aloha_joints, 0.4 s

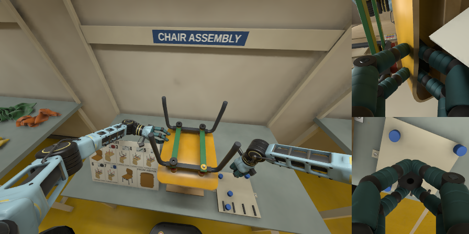R joints 86 63 -122 108 -105 57 -57, 403 -292 870, 1 0 -100, 30 -95 0, 0, tips 20 -3 130, 19 6 131, -19 8 131, -19 -8 131. L joints 56 36 -82 55 -19 73 61, 511 88 979, -11 -98 -17, 10 16 -98, 1, tips 18 10 130, 19 -7 130, -19 -7 130, -19 11 130. Torso joints 799. Base. Camera 136 7 1503, 72 6 -70, 8 -100 0
[0.976, 0.623, -1.431, 0.952, -0.332, 1.276, 1.064, 0.01, 0.018, 0.010, 0.130, 0.019, -0.007, 0.130, -0.019, -0.007, 0.130, -0.019, 0.011, 0.130, 1.507, 1.092, -2.135, 1.885, -1.827, 0.988, -0.998, 0.00, 0.020, -0.003, 0.130, 0.019, 0.006, 0.131, -0.019, 0.008, 0.131, -0.019, -0.008, 0.131, 0.799, 0.000, 0.000, 0.000]

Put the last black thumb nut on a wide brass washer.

[0.981, 0.629, -1.435, 0.964, -0.338, 1.263, 1.070, 0.00, 0.018, -0.015, 0.115, 0.018, 0.025, 0.109, -0.019, 0.027, 0.106, -0.020, -0.030, 0.093, 1.750, 1.127, -2.017, 1.997, -1.615, 1.280, -1.534, 0.00, 0.019, 0.008, 0.124, 0.019, -0.015, 0.120, -0.019, -0.011, 0.120, -0.019, 0.012, 0.120, 0.799, 0.000, 0.000, 0.000]
